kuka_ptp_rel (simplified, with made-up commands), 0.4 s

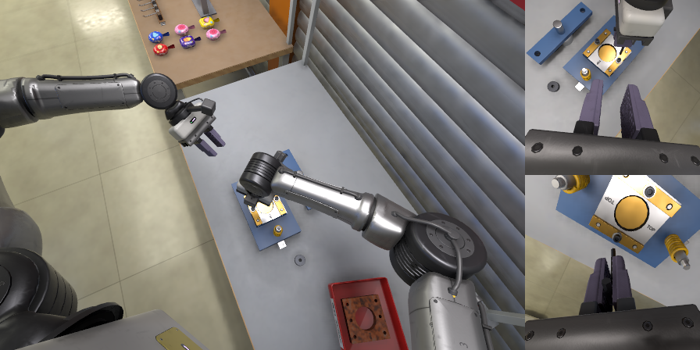R joints 71 -4 -101 90 70 -74 89, 380 167 175, 1 12 -99, 15 -98 -12, 5. L joints 66 79 -84 116 121 -54 -71, 400 302 288, 0 -71 -71, -100 0 0, 24. Torso joints 453. Base. Head 33 66. Camera 210 33 799, 34 22 -91, 54 -84 0

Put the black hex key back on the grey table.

R: PTP_REL {A1 -4.92, A2 18.68, A3 10.29, A4 15.47, A5 -3.82, A6 21.18, A7 0.15}
R: GRIP(0.1)
L: PTP_REL {A1 0.63, A2 -9.21, A3 -2.17, A4 5.15, A5 -12.33, A6 6.87, A7 16.79}
SET_torso({t1 0.9})
